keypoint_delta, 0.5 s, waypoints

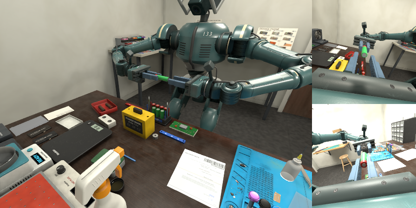R 5 207 618, 82 1 -57, -57 0 -82, 17. L 72 205 569, -82 0 57, 57 0 82, 32. Base. Camera 436, 0 48 88, 100 0 0

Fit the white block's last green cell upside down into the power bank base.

R500501499497499495505499507 L472503521499501501499500501 B500500500
